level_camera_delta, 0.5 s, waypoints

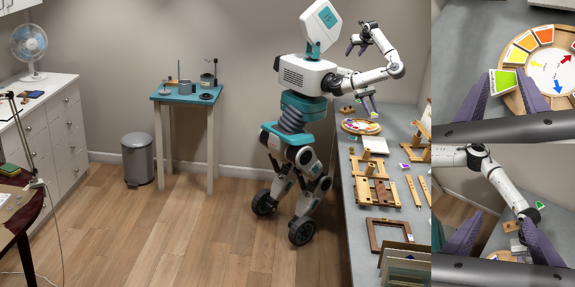R 841 756 2711, -10 77 63, 99 0 15, 70. L 999 1115 2645, 31 74 -60, -93 10 -35, 47. Base. Camera 1958, 1 45 89, 100 -1 0

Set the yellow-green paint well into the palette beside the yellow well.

R500500500 L496512470500502498490 B500500500
